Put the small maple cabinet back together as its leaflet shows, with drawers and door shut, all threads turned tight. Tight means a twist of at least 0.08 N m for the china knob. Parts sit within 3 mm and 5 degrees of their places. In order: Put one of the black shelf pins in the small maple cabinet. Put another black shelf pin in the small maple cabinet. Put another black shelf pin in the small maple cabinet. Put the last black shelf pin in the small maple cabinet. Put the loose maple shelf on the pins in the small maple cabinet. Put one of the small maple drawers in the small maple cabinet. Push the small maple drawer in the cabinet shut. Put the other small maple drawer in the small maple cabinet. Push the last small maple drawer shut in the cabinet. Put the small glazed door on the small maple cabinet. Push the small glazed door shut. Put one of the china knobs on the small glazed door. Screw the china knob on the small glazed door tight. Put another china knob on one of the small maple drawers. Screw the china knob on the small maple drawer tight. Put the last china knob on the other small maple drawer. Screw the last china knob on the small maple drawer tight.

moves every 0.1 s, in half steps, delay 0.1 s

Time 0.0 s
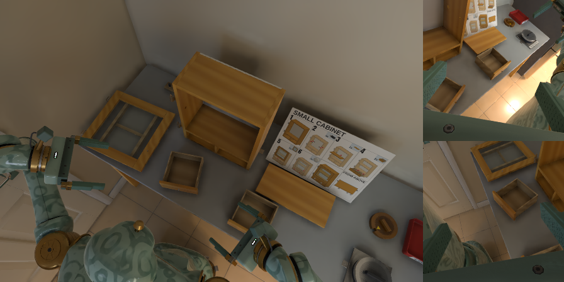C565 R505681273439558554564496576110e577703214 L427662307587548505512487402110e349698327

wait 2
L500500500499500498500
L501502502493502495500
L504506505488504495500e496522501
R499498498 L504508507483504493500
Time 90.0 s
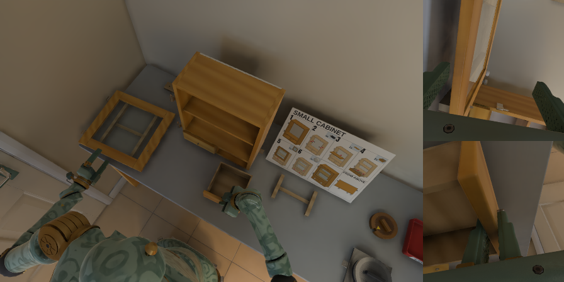C565 R503773310457588520456499410012e554738229 L372776358542513590506401512103e335731249

R471506552500498500500
R484510540500500500500
R497506521500502500500
hold
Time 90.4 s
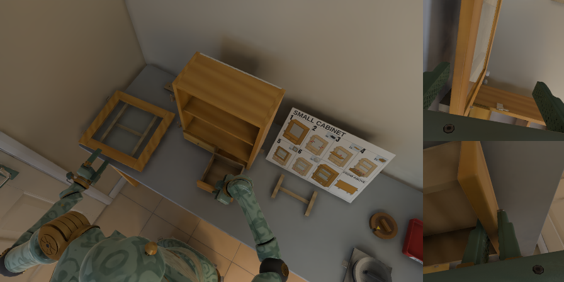C565 R497774320456588519457498410012e547737241 L372776358542513590506401512103e335731249

R502498499
hold
hold
R503500503502500499500
R504502507
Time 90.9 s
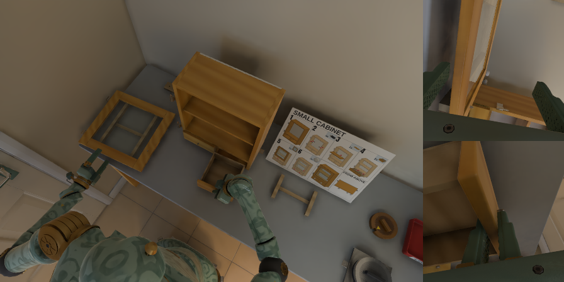C565 R497774320456588519457498410012e546737242 L372776358542513590506401512103e335731249

R505502509502500499500
R506500510
R508498509
R507498508
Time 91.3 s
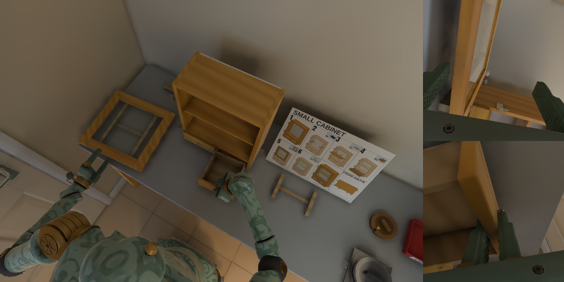C565 R498775323457588519457498410012e545737243 L372776358542513590506401512103e335731249

R505496509
R508496506
R510498502
R511498501
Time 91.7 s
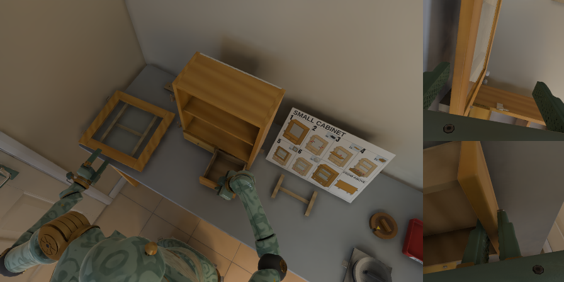C565 R500775324457588519457499410012e545736244 L372776358542513590506401512103e335731249

R508498503e494504500
R507500508502502499500
R505500512502504499500
R505498512502504499500
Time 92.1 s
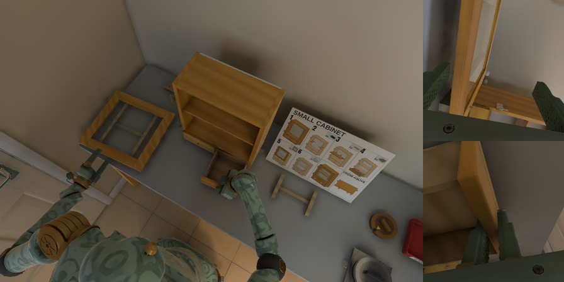C565 R501775325457588519457499410012e544737244 L372776358542513590506401512103e335731249

R505498512
hold
hold
R502498499502502499500
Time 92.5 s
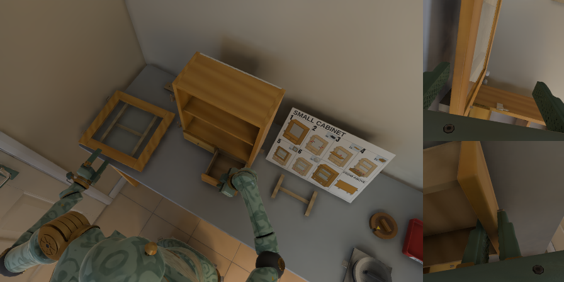C565 R502775327457588520456499410012e544736246 L372776358542513590506401512103e335731249

hold
R501496502
R507498518502506499500
R512498535502510499500
R517500547502510499500
R522500553502508499500
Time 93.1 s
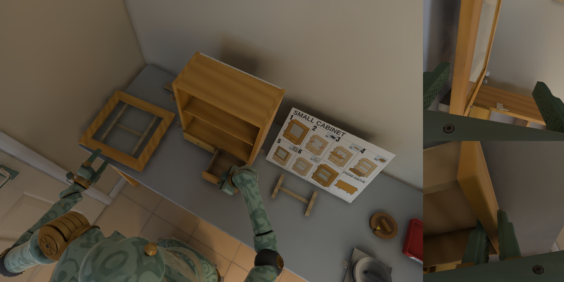C565 R503775331457588521454499411012e542735248 L372776358542513590506401512103e335731249

R525500550502506499500
R527500546
R523500538
R518500530
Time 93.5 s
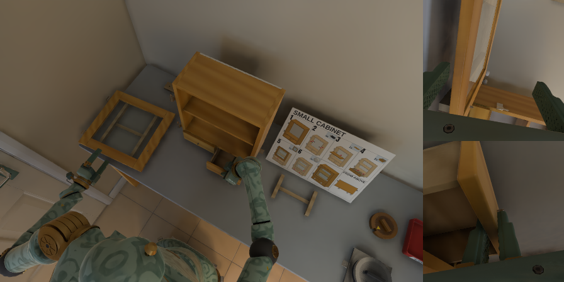C565 R507776342458588523451499413012e538731257 L372776358542513590506401512103e335731249

R512500516
hold
hold
hold
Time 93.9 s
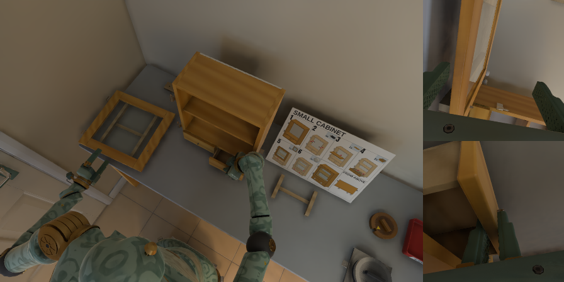C565 R509776346458588524450500413012e536728260 L372776358542513590506401512103e335731249

R502500499499502498514
hold
hold
R500498500500500500500
R506488498
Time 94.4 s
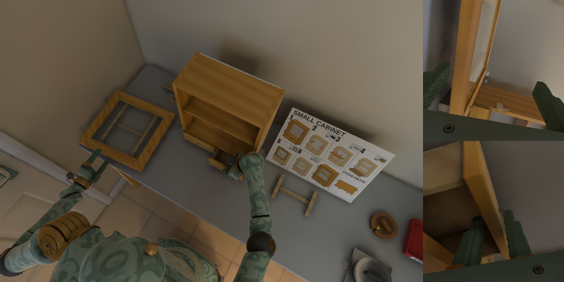C565 R510776346459588524450500414026e536728260 L372776358542513590506401512103e335731249

R513470491
R519454486
R521446484502500499500
R510456484510500494500
